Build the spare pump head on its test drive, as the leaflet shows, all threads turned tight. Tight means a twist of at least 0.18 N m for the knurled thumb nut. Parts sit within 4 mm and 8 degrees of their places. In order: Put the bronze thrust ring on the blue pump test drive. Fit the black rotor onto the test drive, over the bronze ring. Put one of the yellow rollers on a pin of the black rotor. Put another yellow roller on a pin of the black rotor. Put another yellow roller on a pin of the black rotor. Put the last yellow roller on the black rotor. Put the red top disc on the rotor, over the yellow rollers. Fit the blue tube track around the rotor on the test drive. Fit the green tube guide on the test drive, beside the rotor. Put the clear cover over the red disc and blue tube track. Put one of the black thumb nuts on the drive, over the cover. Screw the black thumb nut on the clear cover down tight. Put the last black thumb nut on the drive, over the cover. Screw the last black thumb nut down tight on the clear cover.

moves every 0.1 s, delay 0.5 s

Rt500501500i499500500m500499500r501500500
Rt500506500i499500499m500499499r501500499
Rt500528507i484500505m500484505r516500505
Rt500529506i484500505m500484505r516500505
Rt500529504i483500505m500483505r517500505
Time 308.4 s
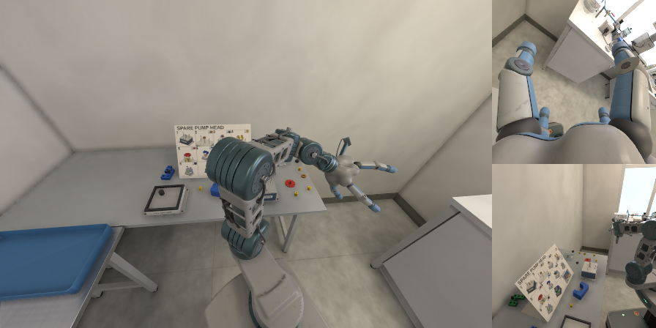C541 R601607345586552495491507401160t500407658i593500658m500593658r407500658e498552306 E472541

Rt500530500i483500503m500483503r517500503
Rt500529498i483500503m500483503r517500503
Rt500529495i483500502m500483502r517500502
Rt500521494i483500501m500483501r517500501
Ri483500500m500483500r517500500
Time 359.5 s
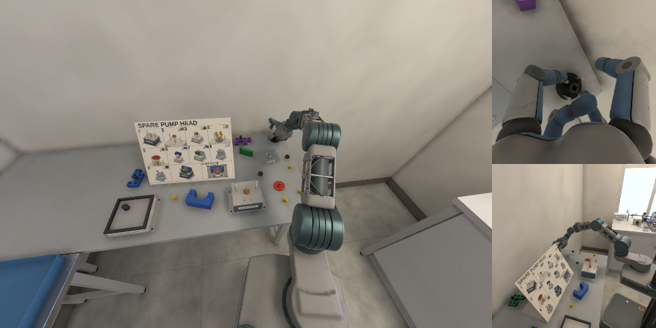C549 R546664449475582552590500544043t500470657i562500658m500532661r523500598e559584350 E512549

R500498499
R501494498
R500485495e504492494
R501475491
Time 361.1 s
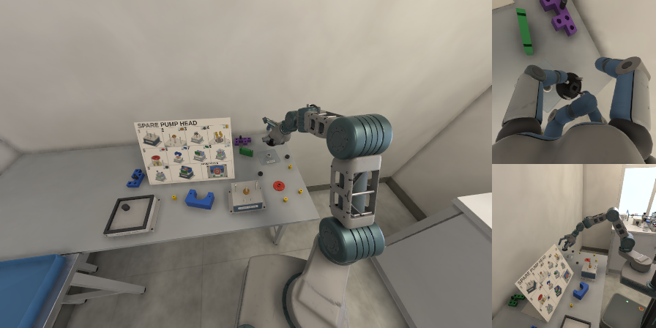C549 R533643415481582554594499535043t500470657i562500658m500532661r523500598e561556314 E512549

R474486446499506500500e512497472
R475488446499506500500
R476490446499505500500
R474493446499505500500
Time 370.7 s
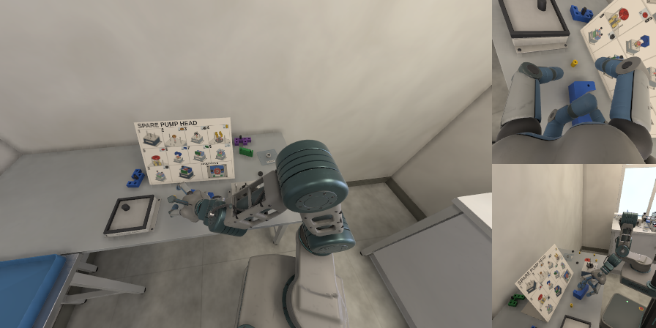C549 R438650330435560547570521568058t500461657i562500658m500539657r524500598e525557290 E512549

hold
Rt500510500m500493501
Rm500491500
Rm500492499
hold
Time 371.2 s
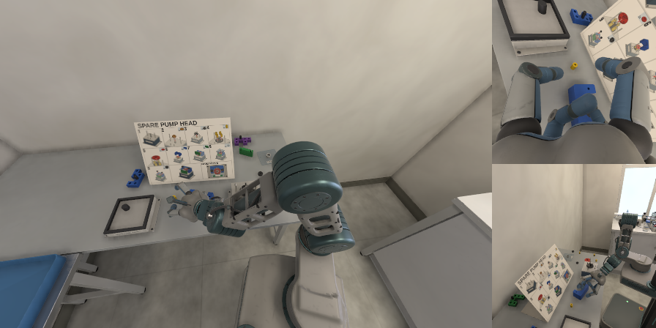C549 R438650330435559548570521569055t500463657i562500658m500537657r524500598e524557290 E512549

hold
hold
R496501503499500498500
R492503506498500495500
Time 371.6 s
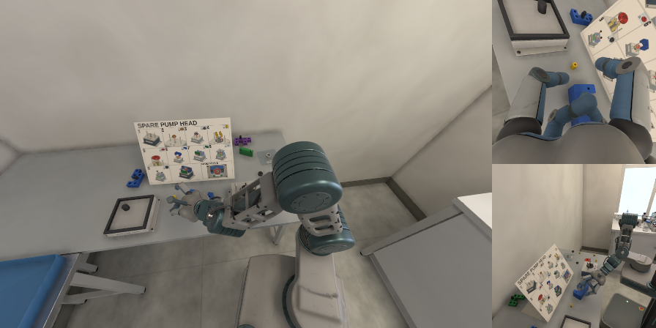C549 R438650330435559548570521569032t500476657i562500658m500527658r524500598e524557290 E512549

R484506511495501489500
R477509515493502484500
R470511520490502480500
R466513522489502478500
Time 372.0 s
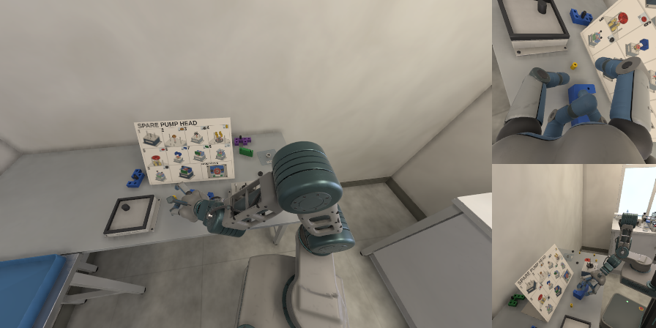C549 R437650330436560547570521569030t500476657i562500658m500524658r524500598e524557291 E512549

R469514521490502480500
R476516517493501485500
R486517511496501491500
R493517507
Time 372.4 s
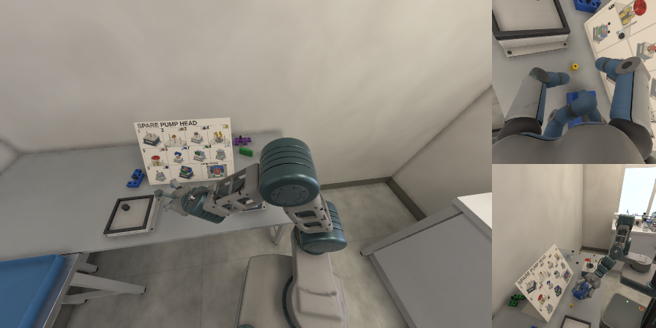C549 R429654337452577542575511565030t500476657i562500658m500524658r524500598e514559296 E512549

R497513503
R499509502
R500504501500500500500
hold
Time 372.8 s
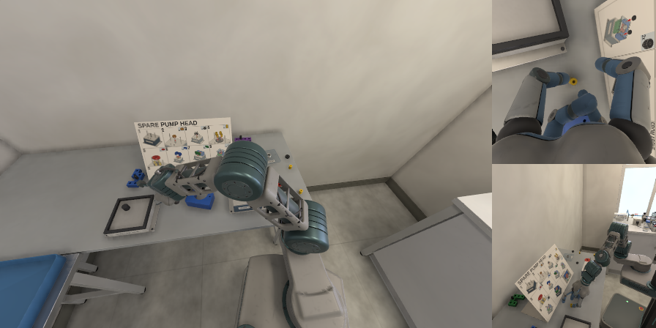C549 R419662343473591533578500563030t500476657i562500658m500524658r524500598e496568302 E512549

hold
hold
hold
hold
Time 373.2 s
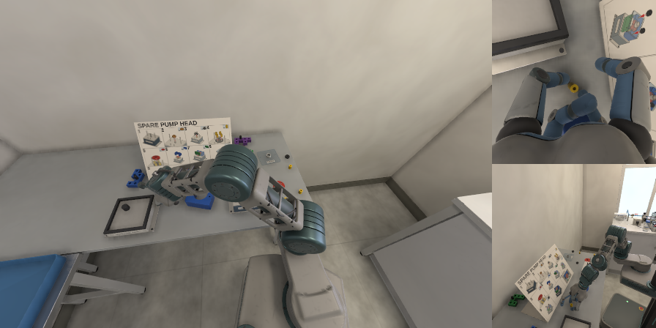C549 R418666345474591533578500563030t500476657i562500658m500524658r524500598e493570303 E512549

hold
Rt500508500m500495501
hold
Rt500507500
Rm500494499
Rm500493498
Rm500492498
Rm500492498
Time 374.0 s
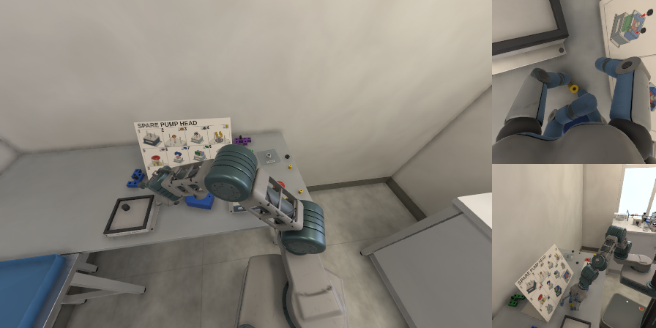C549 R418666345474591533578500563021t500481658i562500658m500522658r524500598e493570303 E512549

Rm500493498
Rt500502499m500492497
Rt500504498m500492497
Rt500505498
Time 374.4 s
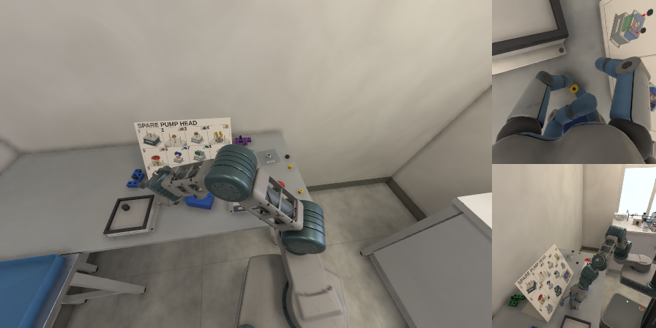C549 R418666345474591533578500563013t500484658i562500658m500515657r524500598e493570303 E512549

Rt500507497
R501499500t500508496
R501494499
R503488497
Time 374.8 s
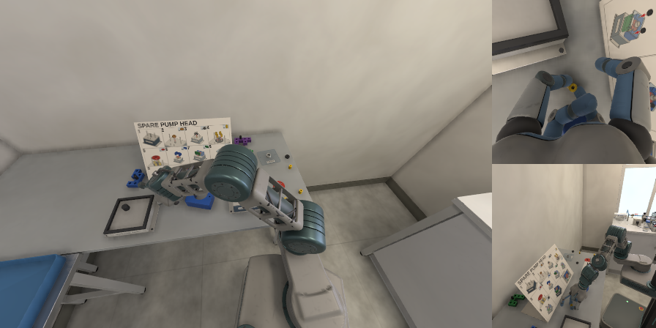C549 R418666345474591533578500563011t500482658i562500658m500512657r524500598e493570303 E512549

R508477495
R516469492500502500500
R533470487500504500500
R548475484499506499500
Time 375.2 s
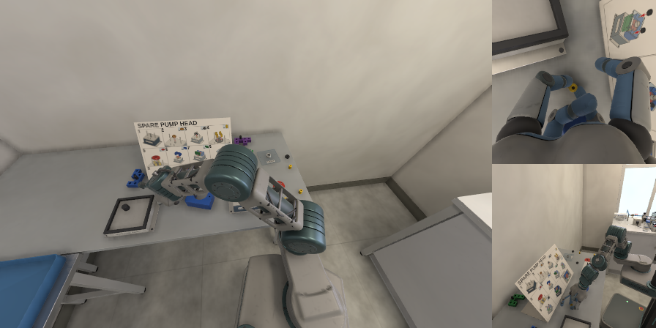C549 R418665344473591533578500563010t500484657i562500658m500513658r524500598e494569303 E512549

R557477484499508499500
R560478485499509499500
R561479488499510499500
R562480492499511499500
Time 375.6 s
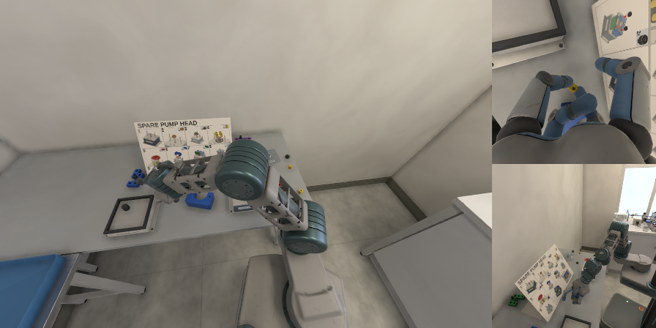C549 R426654341474591534579500561010t500484657i562500658m500514658r524500598e503562300 E512549

R562481497499512499500
R563483501499513499500
R563484505500514499500
R561484507500515499500
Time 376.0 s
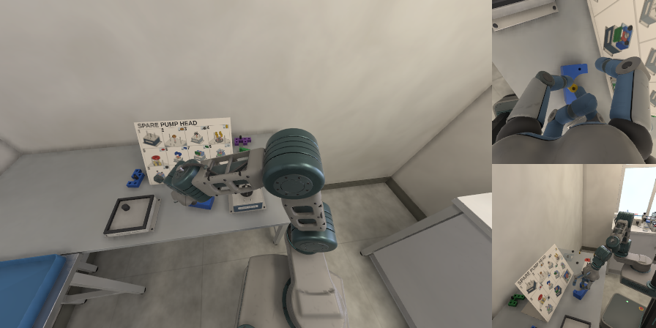C549 R451644335478591536586501550010t500484657i562500658m500514658r524500598e526553295 E512549

R555486507500514499500
R548489507500512499500
R537496506501509499500
R526504504501506499500
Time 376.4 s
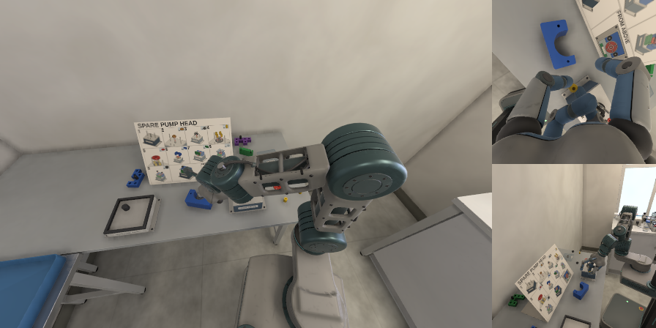C549 R481635335486591539595501531010t500484657i562500658m500514658r524500598e550549292 E512549

R513508502
R504509500
R500506500
R500502500
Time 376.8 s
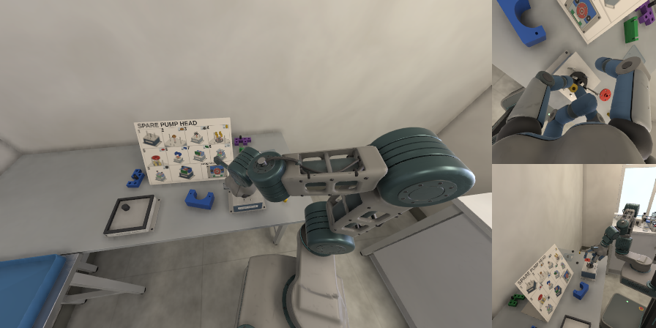C549 R498632337492591541599501517010t500484657i562500658m500514658r524500598e566550289 E512549

hold
hold
hold
hold
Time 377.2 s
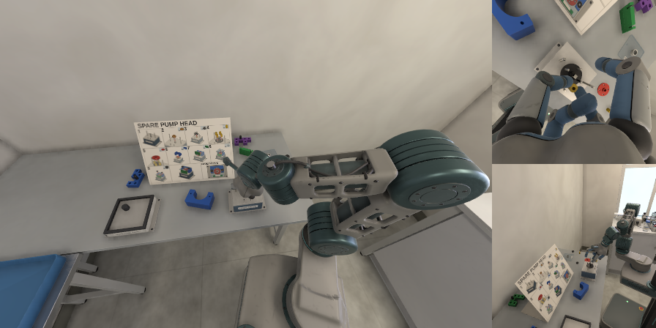C549 R502635338494590542599500515010t500484657i562500658m500514658r524500598e567550289 E512549

hold
R500501500500501499500
R499503500500502496500
R498504501500502495500
R498504501500502496500
R499504500500502497500
R500504500
R500504500
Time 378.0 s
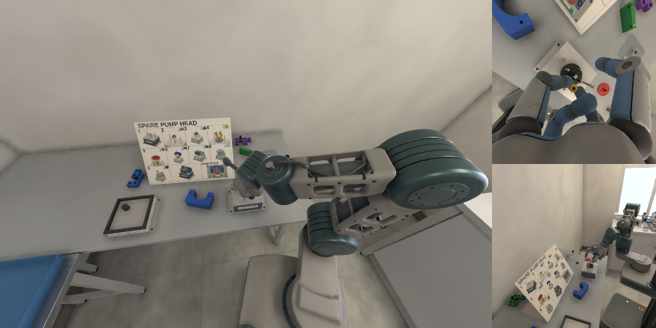C549 R502635338495591542599499514010t500484657i562500658m500514658r524500598e564550290 E512549

R500503500
R500502500
hold
R500501500
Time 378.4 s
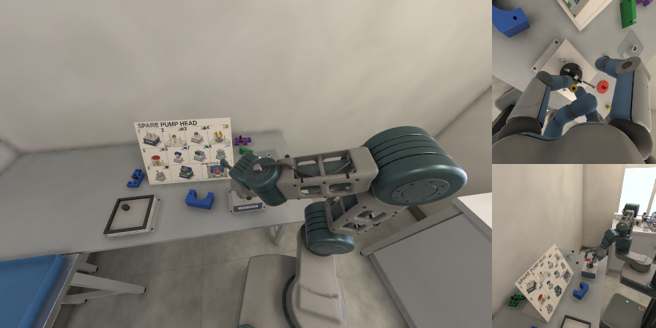C549 R501637338502591542599493511010t500484657i562500658m500514658r524500598e560549290 E512549

R500502500
R500503500
R500504500
R501505500
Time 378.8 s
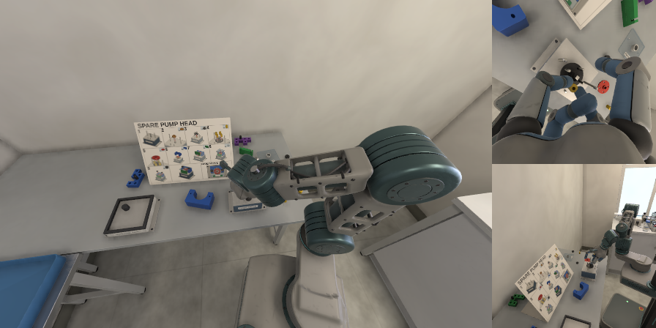C549 R501639338502591542599493511010t500484657i562500658m500514658r524500598e559549290 E512549

R500506500
R500505500
R500505500
R500505500
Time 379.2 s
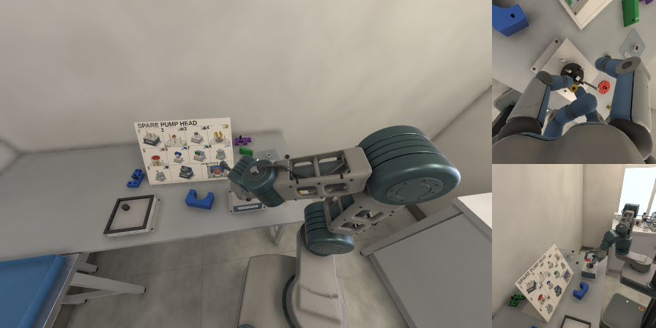C549 R501640338502591542599493511010t500484657i562500658m500514658r524500598e559549291 E512549

R500505500
R500505500
R501505500
R501505500
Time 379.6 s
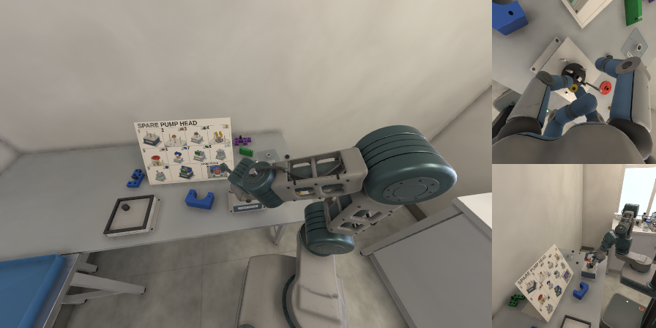C549 R501642338502591542599493511010t500484657i562500658m500514658r524500598e558549291 E512549

R500503500
R500502500
hold
R500501500
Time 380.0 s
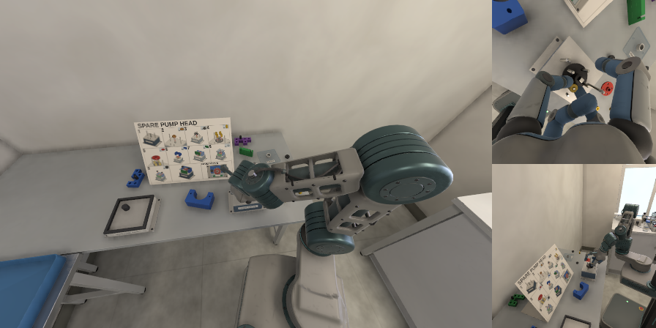C549 R501644338502591542599493511010t500485657i562500658m500514658r524500598e557549291 E512549

hold
R500501500
hold
hold
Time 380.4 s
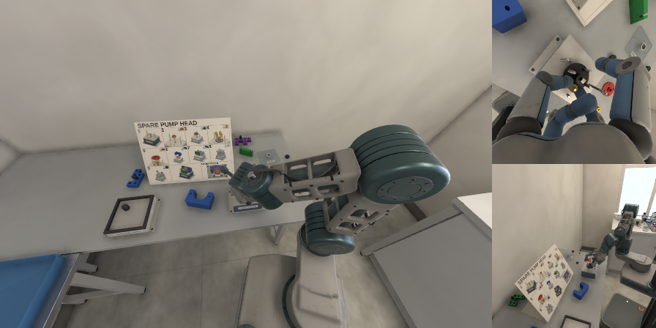C549 R501645338502591542599493511010t500485657i562500658m500514658r524500598e556549291 E512549

hold
Rt500492499m500505500
Rt500493499
Rt500493498
Rt500495501m500505500
Rt500498502m500505500
Rm500505500
